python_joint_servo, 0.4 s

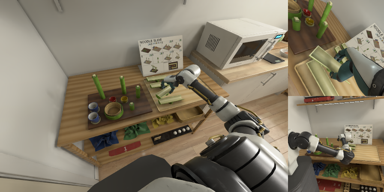R joints 4 58 104 62 -62 -5, 467 -445 906, 1 -1 -100, 96 29 1, 38, tips 15 19 124, 24 71 125, 6 71 125, -10 42 57, -22 42 51. Torso joints 352. Base. Head -29 47. Camera 77 -44 1451, 57 -32 -75, -48 -88 1
arm.servo_j([0.073, 1.017, 1.820, 1.080, -1.089, -0.089])
arm.gripper.move(0.038)
arm.move_thumb(0.015, 0.019, 0.124)
arm.move_index(0.024, 0.071, 0.125)
arm.move_middle(0.006, 0.071, 0.125)
arm.move_ring(-0.010, 0.042, 0.057)
arm.move_little(-0.022, 0.042, 0.051)
torso.move(0.352)
base.move(0.000, 0.000, 0.000)
head.move(-0.499, 0.819)

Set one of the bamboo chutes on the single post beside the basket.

arm.servo_j([0.019, 1.166, 1.862, 1.405, -1.056, -0.399])
arm.gripper.move(0.023)
arm.move_thumb(0.016, 0.030, 0.123)
arm.move_index(0.023, 0.066, 0.124)
arm.move_middle(0.006, 0.065, 0.124)
arm.move_little(-0.021, 0.042, 0.051)
